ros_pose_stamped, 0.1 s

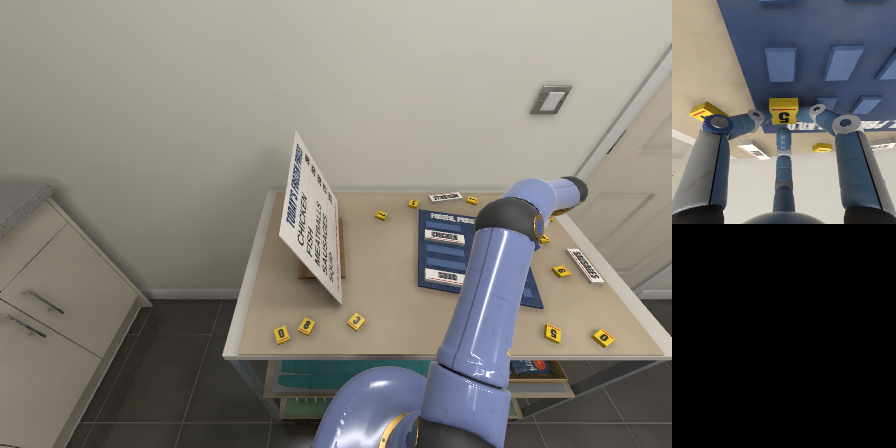R 629 -400 45, 39 -8 -92, 64 74 21, 24, tips 0 -24 146, 21 12 146, -10 6 142. Base. Camera 21 152 682, 70 1 -71, 1 -100 0
pose: {position: {x: 0.6286, y: -0.3995, z: 0.0447}, orientation: {x: 0.358, y: 0.912, z: 0.035, w: 0.198}}
gripper: {position: 0.0237}
thumb: {thumb_x: 0.0000, thumb_y: -0.0236, thumb_z: 0.1460}
index: {index_x: 0.0210, index_y: 0.0115, index_z: 0.1459}
middle: {middle_x: -0.0105, middle_y: 0.0060, middle_z: 0.1420}
base: {forward: 0.0000, left: 0.0000, turn_left: 0.000}

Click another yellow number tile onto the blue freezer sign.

pose: {position: {x: 0.6285, y: -0.3995, z: 0.0402}, orientation: {x: 0.358, y: 0.912, z: 0.036, w: 0.198}}
gripper: {position: 0.0084}
thumb: {thumb_x: 0.0000, thumb_y: -0.0161, thumb_z: 0.1430}
index: {index_x: 0.0124, index_y: 0.0016, index_z: 0.1411}
middle: {middle_x: -0.0104, middle_y: 0.0060, middle_z: 0.1420}
base: {forward: 0.0000, left: -0.0001, turn_left: 0.000}
